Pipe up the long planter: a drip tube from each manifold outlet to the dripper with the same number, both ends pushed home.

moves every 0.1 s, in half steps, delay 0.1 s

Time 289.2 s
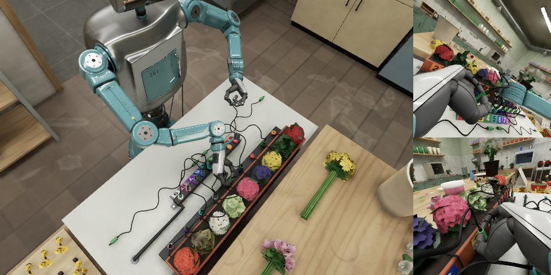C561 R538753345562567458447496415001t517535606i521557608m506545563e453711373 L537729425440516422421503561001t518465606i518443607m506455563e540719549

hold
hold
hold
hold
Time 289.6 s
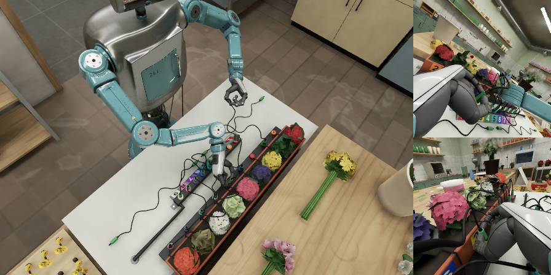C561 R538754346562567458447496415001t517535606i521557608m506545563e453711374 L537729425440516422421503561001t518465606i518443607m506455563e540719549

R500502500505502497500
R500502500509502495500t501511494i500489494
R502504500511502494500t501510495i500490494
R502504502511502494500
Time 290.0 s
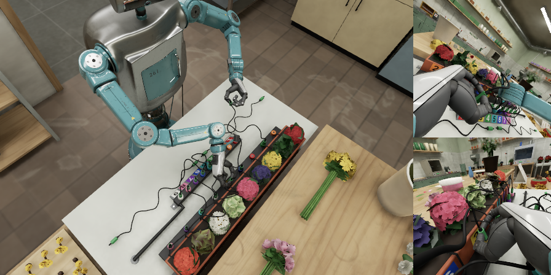C561 R538755345563567460446500416001t517535606i520557608m506545563e453711373 L537729425440516422421503561001t518465606i518443607m506455563e540719549

R502506502t502509496i501491495
R500508500
R500510500t501509496
R500512500
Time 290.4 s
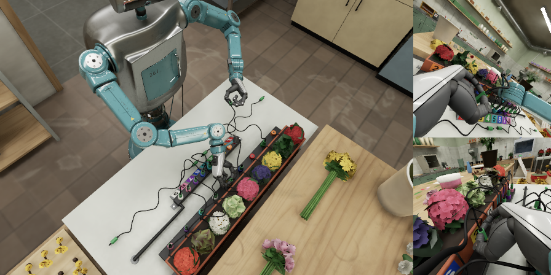C561 R538756346564567462446505416002t518535606i519557608m506545563e452712373 L537729425440516422421503561001t518465606i518443607m506455563e540719549

R498512502502500502500
R493512503505500505500
R491516505507498507500t501511494i501489494
R491522507507498509500t501513493i502488493
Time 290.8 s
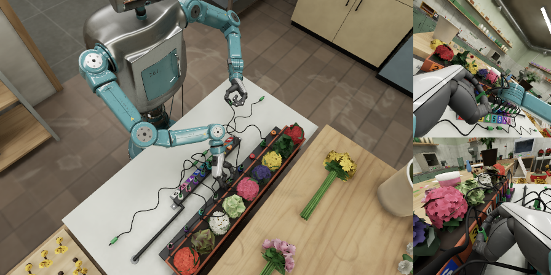C561 R538757346563569464446505416002t519535606i519558608m506545563e452713374 L537729425440516422421503561001t518465606i518443607m506455563e540719549

R491526507507498509500t500514492i503486492 Lt501485492
R493526507t499516492i503485491
R493524505t499517491i502483490
hold
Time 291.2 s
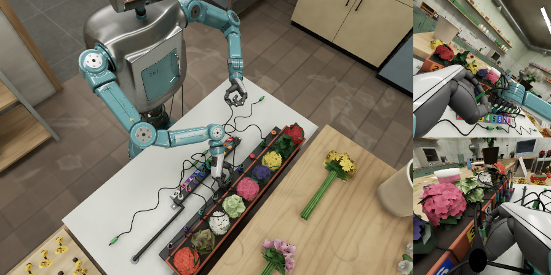C561 R537758346561572466446506416001t522536605i519558608m506545563e451712373 L537729425440516422421503561001t518465606i518443607m506455563e540719549

hold
hold
hold
R499508508
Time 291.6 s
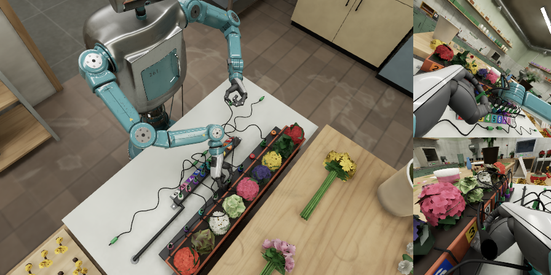C561 R536759346561572466446506416000t523536605i519558608m506545563e451713373 L537729425440516422421503561001t518465606i518443607m506455563e540719549

R499496506
R500482502
R500472500496500499500
R502472498488500502500t498512494i503486492m500500499
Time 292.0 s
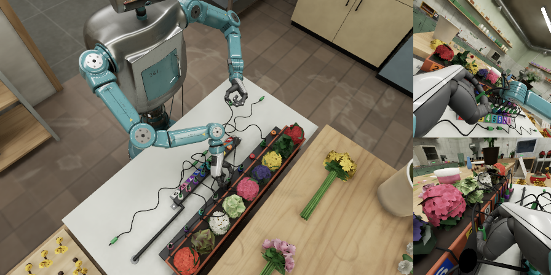C561 R536756346560573467447506416000t521536606i518558608m506545563e451712372 L537729425440516422421503561001t518465606i518443607m506455563e540719549

R504482499480500509500t497508496i502490495
R506492501476500512500t498507497i502491496
R504502503474500512500i502491495
R502512502480500509500
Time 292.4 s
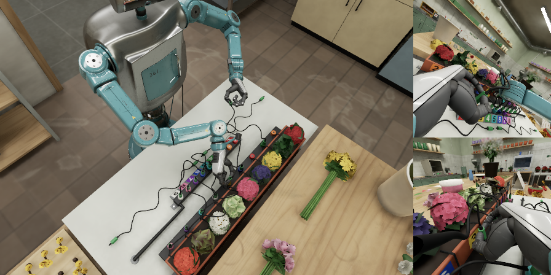C561 R537753346556571456447490416001t520536606i519558609m506545562e454711374 L537729425440516422421503561001t518465606i518443607m506455563e540719549

R502518502487500506500
hold
R500506502
hold
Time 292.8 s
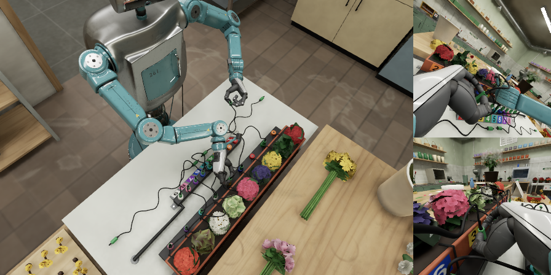C561 R537755346553569450448481417001t519535606i519558609m506545562e456712378 L537729425440516422421503561001t518465606i518443607m506455563e540719549

hold
hold
hold
R500500498503500496500t499509495i501490494m500500501
R502500498505500493500t500511494i502488493
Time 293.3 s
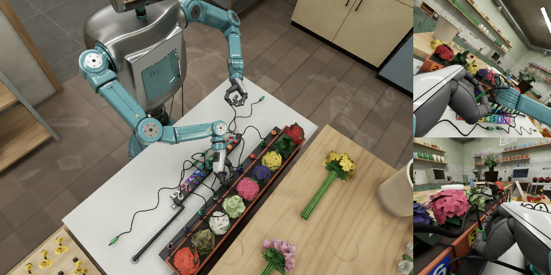C561 R537755346553569451448481417001t519535606i519558609m506545562e456712378 L537729425440516422421503561001t518465606i518443607m506455563e540719549

R502502498510498489500
R502502498510498487500
R502500498510498489500
R500500498507500493500
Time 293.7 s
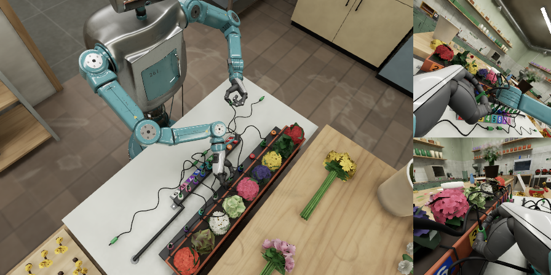C561 R538755346558568455447490416001t519536606i519558609m506545563e454713376 L537729425440516422421503561001t518465606i518443607m506455563e540719549

R500504500505500495500
R500508500
R500512500500500500500
R500514500e505498505
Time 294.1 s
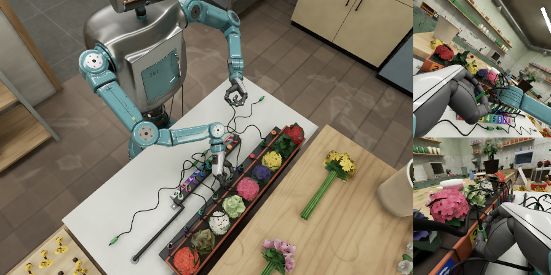C561 R538756346561567458447495415001t519536606i519558609m506545563e453714375 L537729425440516422421503561001t518465606i518443607m506455563e540719549

R500512502501500504500
R498510502503500507500
R495514503505502509500
R495518503505502509500t500513493i502486491
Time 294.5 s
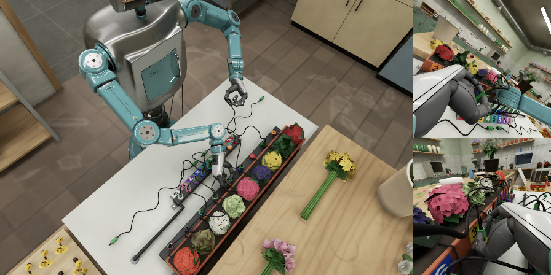C561 R538758346560569458447494415001t520536606i519558609m506545563e454713376 L537729425440516422421503561001t518465606i518443607m506455563e540719549

R495520503505500507500t500516492i503484490
R493520503505500507500t500518490i503482488
Rt500520488i504480486
Rt499521486i505478484
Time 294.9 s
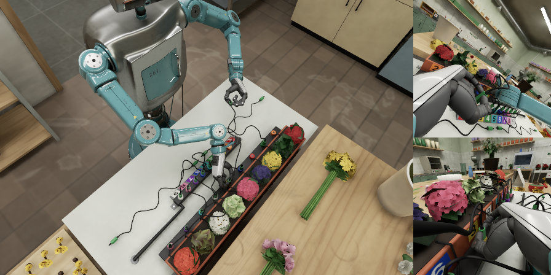C561 R537760346556572459447494416000t521536606i518558608m506545563e454713376 L537729425440516422421503561001t518465606i518443607m506455563e540719549

Rt499522486
Ri505477484
Rt500521486i505478484
R500510502t498516491i503483489m500499502
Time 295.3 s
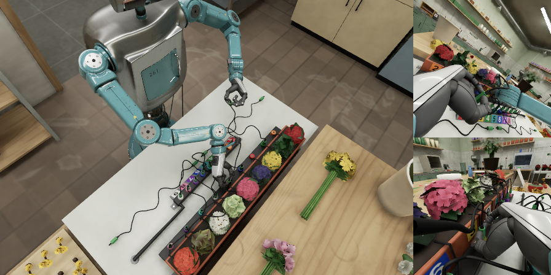C561 R537760346556573460447494416000t522537606i519558608m506545563e454713376 L537729425440516422421503561001t518465606i518443607m506455563e540719549

R500506500500500500500t496503498i501495496m500499506
Rt495494502i499505499m500499510
R500504500t495493501i499506500m500499509
R498500500497500493500t495493501i499506500m500500502
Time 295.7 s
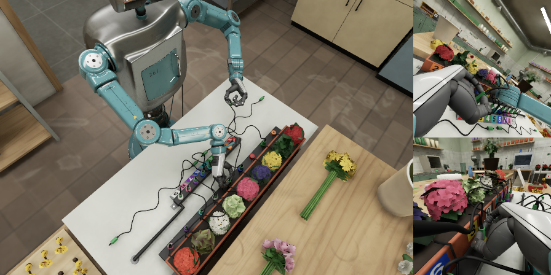C561 R537760346556572459447494416001t521535606i519559607m507544569e454713376 L537729425440516422421503561001t518465606i518443607m506455563e540719549

R498490502494500485500t497496499m500500502
R498488502493500481500t499500500i500501500 Li504516490
R500488502493498481500t501501500i500499500e480520497
R500488500493498481500e477528503
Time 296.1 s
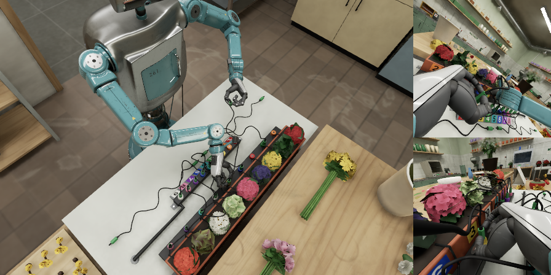C561 R537758346562566457446496416010t516529606i518565608m507543573e452714375 L537729425440516422421503561001t518465606i518443608m506455563e540719549

R500488500493500481500e479530505
R500486502493500481500e481528507
R500488502493500483500e483526507
R498492500496500489500e489514504
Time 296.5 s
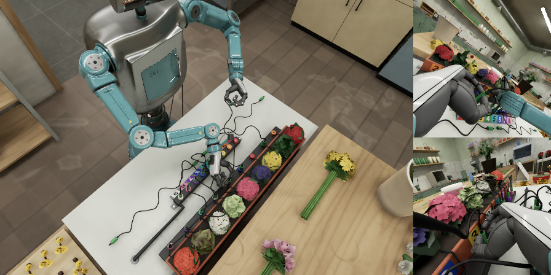C561 R537755346570555455447499416008t518530607i518564608m507543574e448720376 L537730425440516422421503561001t518466606i518443608m506455563e540719549

hold
hold
hold
hold
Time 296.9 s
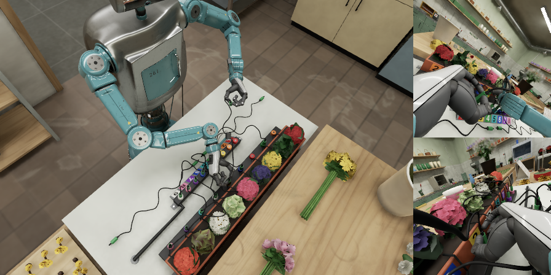C561 R537754346573551454446500416008t518530607i518564608m507543574e446722377 L537729425440516422421503561001t518466606i518443608m506455563e540719549

hold
R498502498498500498500t500504500i501495500
R497502493
Rt500504500i500495500
Ri500495500
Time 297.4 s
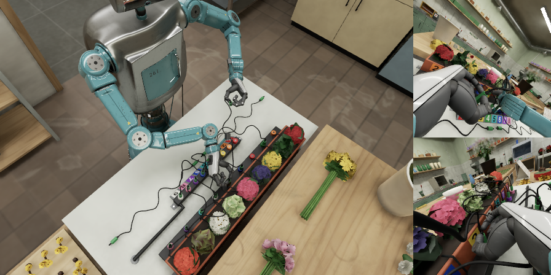C561 R537754345573550454446500416003t518533607i519560608m507543574e446722376 L537729425440516422421503561001t518466606i518443608m506455563e540719549

Rt500502499i500495500
Rt500502500i501495500
R503506505t500503500i501495500
R505512507t500501500i500498500e504512515
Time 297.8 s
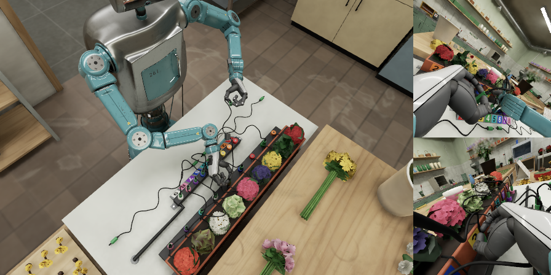C561 R537754345573549453446500416000t518535607i519555608m507543574e446722376 L537729425440516422421503561001t518466606i518443608m506455563e540719549

R503520507t501509495i502491494m500500499e499518518
R497528504t502519488i504482487m500500497e498518516
R496534501t503526481i505476480
R496536499i503477481m500500497
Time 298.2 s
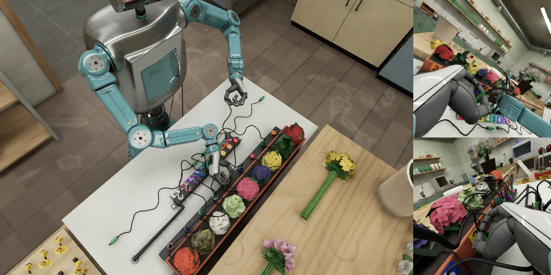C561 R537755346574548453447500416000t520536607i521554608m507543572e446724379 L537729425440516422421503561001t518466606i518443608m506455563e540719549

R498538502m500500497
R497534506i505477482m500500497
R497536506m500500497
hold
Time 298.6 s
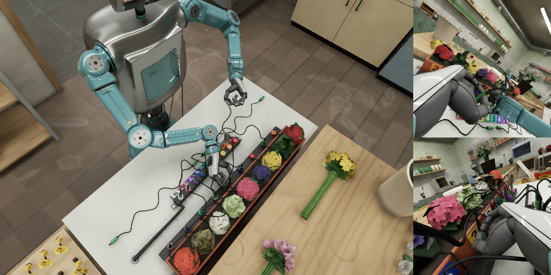C561 R537756346574548453446499416000t520537606i520554607m507543568e446725379 L537729425440516422421503561001t518466606i518443608m506455563e540719549

Rm500500497
hold
R497534504
R499522504m500501498
R500510502
R500502502
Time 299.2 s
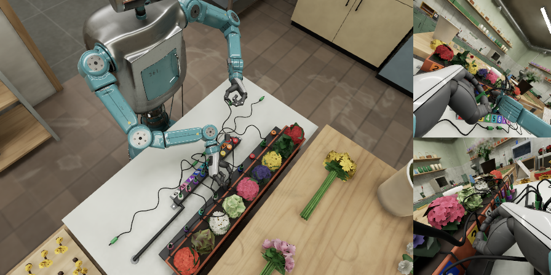C561 R537756346574549453446499416000t520537606i519554607m507544564e446725379 L537729425440516422421503561001t518466606i518443608m506455563e540719549

R502494500
R502494500
Rt503525482i506476480m500501499
Rt503523484i506478482
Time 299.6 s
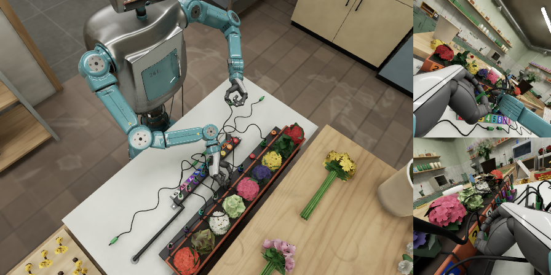C561 R537756346573550454447500415000t518539605i519552608m507545563e446725379 L537729425440516422421503561001t518466606i518443608m506455563e540719549

Ri506477482
Rt503524483i506477481
Rt502517489i504484487m500500502 L500500500
R500498500t500503497i500500496m500498507 L499500496
Rt499492501i498512500m500499507 L495504479502498500500
R500496502t499489502i498513500m500499508 L491506456502496498500
R495482503t499488502i498513500 L486510431502492498500e460582431
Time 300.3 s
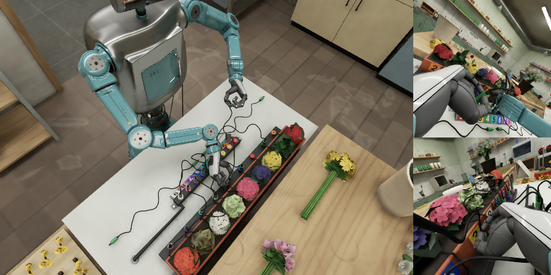C561 R537755346574549453446500416001t518535605i518559607m507544569e446725379 L536730422441517421420503560001t518466606i518443608m506455563e539721547

R489464504500500500500t500494501i500505500m500499504 L483512410502490498500
R484440510t500499500i500501500m500500502e483502489 L481512400504488499500
R478424513500498502500i500498500e478512497 L478512395505488497500
R468422513499490506500e468508485 L478514395505488497500
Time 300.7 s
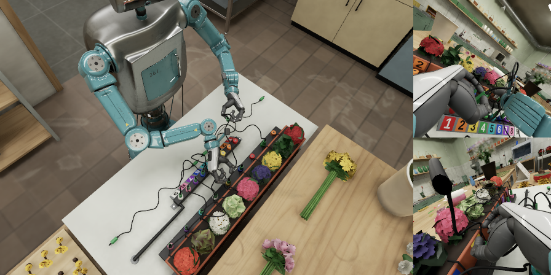C561 R535746348574549454447500415013t517527607i518567608m507543574e444724377 L533732402447519418416502555001t518466606i518443608m506455563e530739529

R460434512498482510500i500499500e455496465 L479518400505488497500
R460456508498474514500 L485534415502490498500
R463478506498470516500 L490550434502492498500
R465488505498468516500 L498562459
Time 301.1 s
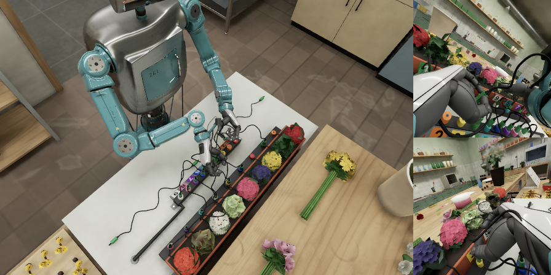C561 R527734350575555464460495408012t517528607i517566608m507544574e435724371 L529738382453522415413503549001t518466606i518443608m506455563e518747506

R465492505497468518500 L503564478
R465492505499468518500 L505558491500498500500
R467492505499468518500e443470465 L507546497
R467492505499468518500e442466467 L504528499
